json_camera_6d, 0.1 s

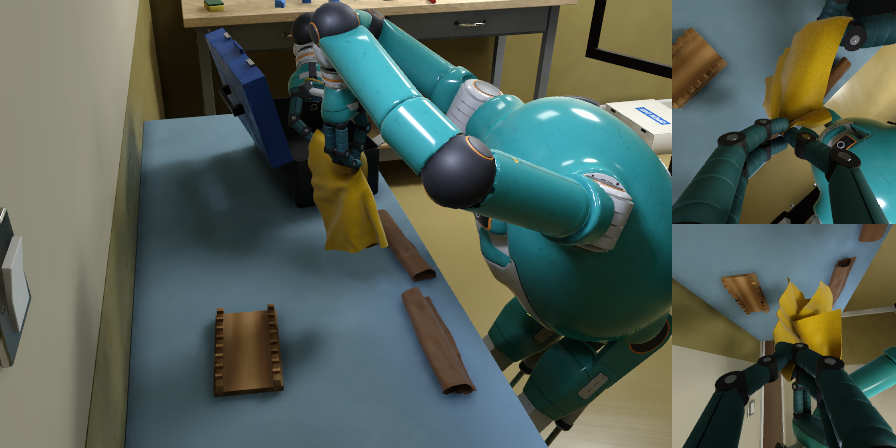R -38 -154 1251, 5 93 -37, 100 -3 5, 0, tips 0 -4 145, 12 -1 146, -12 3 147. L 26 -110 1163, 12 76 64, 57 -58 58, 0, tips 0 9 144, 12 -3 146, -12 -3 145. Base. Camera 788, 0 -86 -51
{"right": {"position": [-0.038, -0.154, 1.251], "rotation": [-0.035, 0.374, 0.927, 0.998, -0.033, 0.051], "gripper": 0.000, "thumb": [0.000, -0.004, 0.145], "index": [0.012, -0.001, 0.146], "middle": [-0.012, 0.003, 0.147]}, "left": {"position": [0.026, -0.110, 1.163], "rotation": [-0.813, -0.296, 0.502, 0.570, -0.583, 0.579], "gripper": 0.000, "thumb": [0.000, 0.009, 0.144], "index": [0.012, -0.003, 0.146], "middle": [-0.012, -0.003, 0.145]}, "base": [0.000, 0.000, 0.000]}

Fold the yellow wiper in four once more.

{"right": {"position": [-0.038, -0.156, 1.251], "rotation": [-0.035, 0.369, 0.929, 0.998, -0.032, 0.050], "gripper": 0.000, "thumb": [0.000, 0.017, 0.133], "index": [0.012, -0.016, 0.137], "middle": [-0.012, -0.016, 0.137]}, "left": {"position": [0.027, -0.109, 1.164], "rotation": [-0.812, -0.296, 0.503, 0.570, -0.582, 0.579], "gripper": 0.000, "thumb": [0.000, -0.009, 0.135], "index": [0.012, 0.012, 0.138], "middle": [-0.012, 0.010, 0.138]}, "base": [0.000, 0.000, 0.000]}
